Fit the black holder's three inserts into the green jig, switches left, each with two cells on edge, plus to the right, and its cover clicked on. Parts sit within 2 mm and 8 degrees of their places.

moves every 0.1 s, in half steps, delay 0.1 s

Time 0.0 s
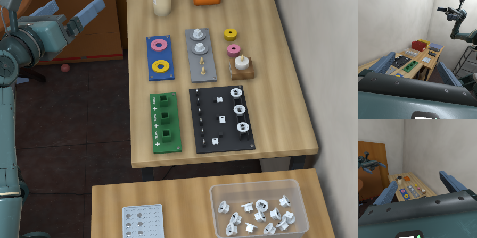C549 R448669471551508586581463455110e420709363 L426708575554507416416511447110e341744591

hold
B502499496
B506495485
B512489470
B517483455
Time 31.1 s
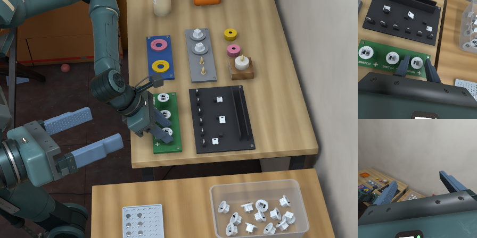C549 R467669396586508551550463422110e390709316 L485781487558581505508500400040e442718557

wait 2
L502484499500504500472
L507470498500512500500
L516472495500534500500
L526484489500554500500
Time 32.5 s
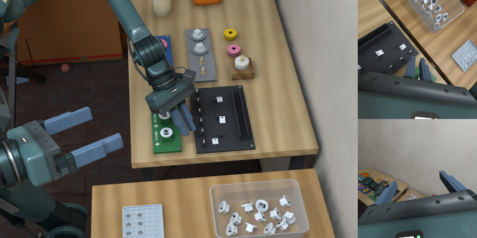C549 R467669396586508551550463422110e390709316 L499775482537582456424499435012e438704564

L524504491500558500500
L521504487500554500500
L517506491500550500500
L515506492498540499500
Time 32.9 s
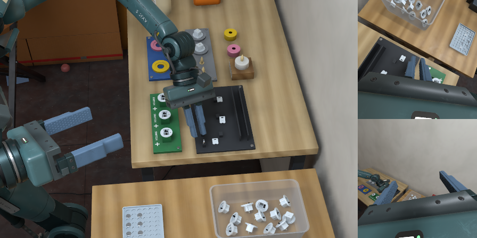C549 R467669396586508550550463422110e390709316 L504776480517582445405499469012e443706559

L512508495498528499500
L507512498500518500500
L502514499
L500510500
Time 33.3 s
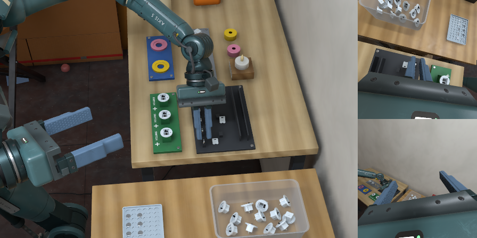C549 R467669396586508550550463422110e390709316 L507778479504581442400499491012e447711554

L500504500501502498500
hold
L500500500500500500500
hold
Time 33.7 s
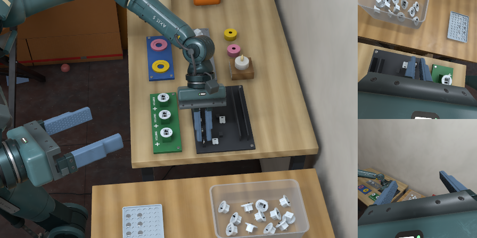C549 R467669396586508551550463422110e390709316 L507779479504582442400499493012e447711554

L500504500
L502510501
L502512501
L500508500
hold
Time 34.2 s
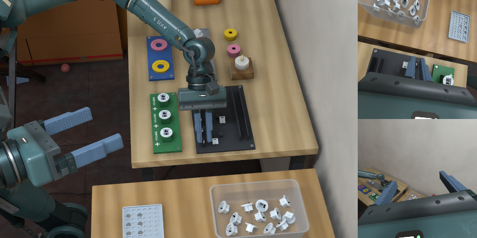C549 R467669396586508551550463422110e390709316 L507780479504582442400499493012e447712553

hold
L500500500502500501488
hold
hold
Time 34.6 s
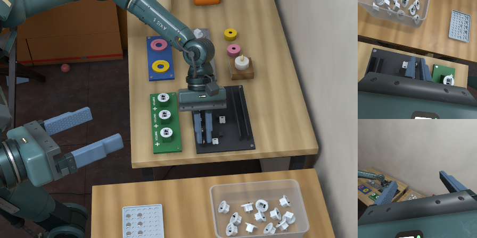C549 R467669396586508551550463422110e390709316 L507781479504582443400499493011e447712553

hold
hold
hold
L496484501501490498500
L491470501501478498500
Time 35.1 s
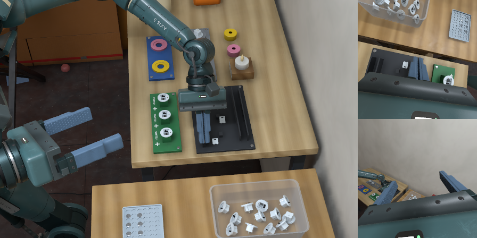C549 R467669396586508551550463422110e390709316 L507781479503582443400499493002e447712553

L484470505505462497500
L479480508507450496500
L475488507506444494500e479450527
L475492505506446495500e487452515
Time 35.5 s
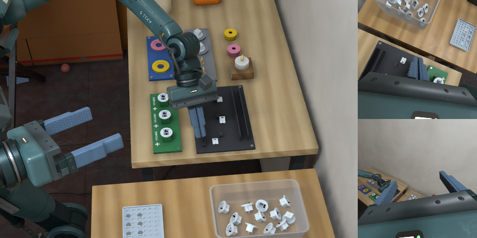C549 R467669396586508551550463422110e390709316 L504776480519584449405502468002e443705559

L477494506505448497500e493468508
L477496508505446497500e497490503
L474498509506442495500e499506502
L474498511508436494500e511514493
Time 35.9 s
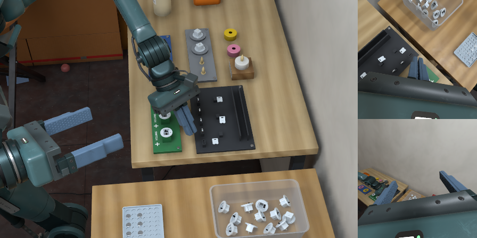C549 R467669396586508551550463422110e390709316 L498775481539585463424507436002e441699561

L471496512509428492500
L469496512509424492500
L469498512507426492500
L471500512509432492500
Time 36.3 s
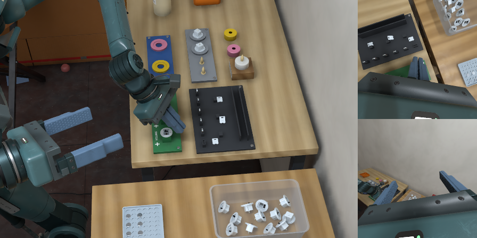C549 R467669396586508550550463422110e390710316 L492774484554584491463515408002e445703557

L476502509506448495500e534516452
L481504507505462497500e526506464
L488508507502476499500
L493510504502486499500
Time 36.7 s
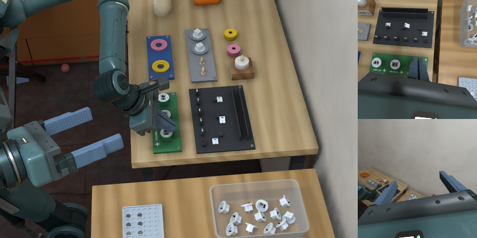C549 R467669396586508551550463422110e390709316 L487774486556581517501520402002e452706548

hold
hold
L500502500
hold
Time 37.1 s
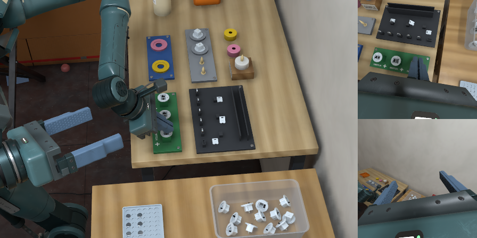C549 R467669396586508551550463422110e390709316 L486775486556580521507521402002e453707546

hold
hold
L500504500500498500500
L500508500
L500510500
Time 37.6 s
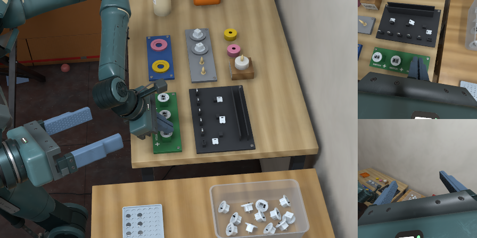C549 R467669396586508551550463422110e390709316 L486776486555580522508521403002e453708546

L500510500
L501506498494500500500
L501504498485500500500
L500502500473500498500
